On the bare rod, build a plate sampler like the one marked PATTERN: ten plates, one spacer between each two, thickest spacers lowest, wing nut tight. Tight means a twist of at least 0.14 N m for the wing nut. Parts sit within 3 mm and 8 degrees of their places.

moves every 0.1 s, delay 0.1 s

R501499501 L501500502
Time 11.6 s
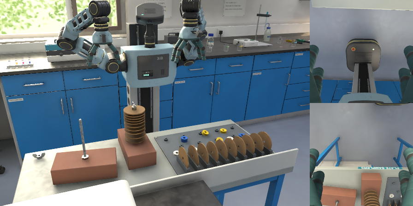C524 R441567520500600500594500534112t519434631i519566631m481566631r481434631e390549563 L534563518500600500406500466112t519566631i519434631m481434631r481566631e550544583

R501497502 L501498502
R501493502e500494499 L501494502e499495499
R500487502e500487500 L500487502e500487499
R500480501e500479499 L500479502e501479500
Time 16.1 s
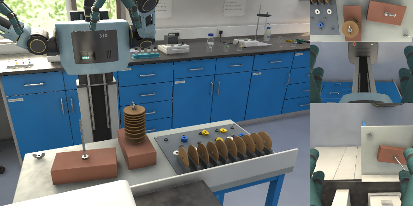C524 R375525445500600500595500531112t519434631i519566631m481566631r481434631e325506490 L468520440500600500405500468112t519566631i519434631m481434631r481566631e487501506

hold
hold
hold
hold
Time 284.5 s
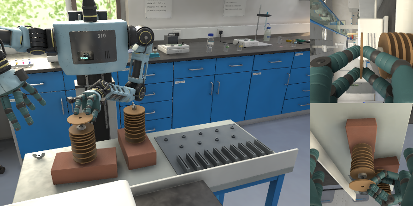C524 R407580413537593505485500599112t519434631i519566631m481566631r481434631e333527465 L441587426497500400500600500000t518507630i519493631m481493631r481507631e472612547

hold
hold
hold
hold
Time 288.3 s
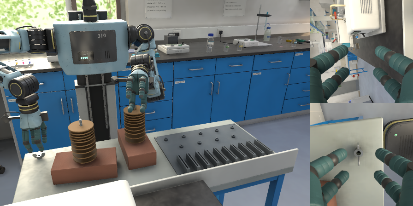C524 R393623439501600500479500598039t519473631i519527631m481527631r481473631e327539467 L484572417498528404501596528036t518526631i519474631m481474631r481526631e497606528

hold
R501499501
R502499501 L499500502
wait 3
R500502500t500505500i500495500m500495500r500505500
R500506499
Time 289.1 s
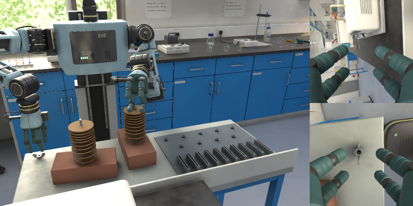C524 R393623439501600500479500598038t519473631i519527631m481527631r481473631e328539467 L484573417498528404501596528036t518526631i519474631m481474631r481526631e496606528

R499511498t500505500
R499515498t500505500i500496500m500495500r500505500
R500516499t500505500i500496500m500496500r500504500
R500515500t500505500i500496500m500496500r500504500
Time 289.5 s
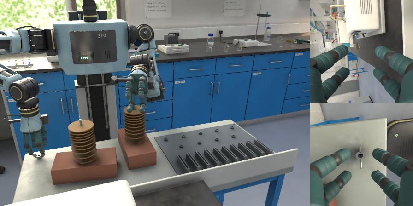C524 R393626438501600500479500598028t519479631i519522631m481522631r481478631e329540466 L484573417498528404501596528036t518526631i519474631m481474631r481526631e496606528

R500510501t500505500i500496500m500496500r500504500
R500506501t500505500i500496500m500496500r500504500
Rt500505500i500496500m500496500r500504500
Rt500505500i500496500m500496500r500504500
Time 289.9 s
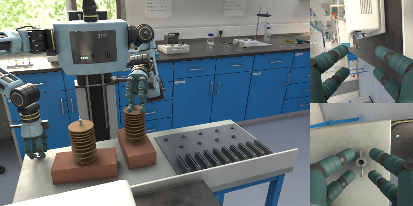C524 R393631438501600500479500598017t519485631i519518631m481517631r481482631e330541465 L484573417498528404501596528036t518526631i519474631m481474631r481526631e496606528

R500500501t500505500i500496500m500496500r500504500
Rt500505500i500496500m500496500r500504500
Rt500505500i500496500m500496500r500504500
Rt500505500i500496500m500496500r500504500
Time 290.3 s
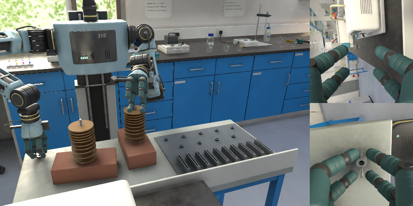C524 R393631438501600500479500598006t519491631i519513631m481513631r481487631e330541465 L484573417498528404501596528036t518526631i519474631m481474631r481526631e496606528

R501498501i500496500m500496500r500504500
R501496501t500501500i500499500m500499500r500501500
R501485501t500505497i500493497m500494497r500506497
R501472501t500509495i500487493m500489494r500511494
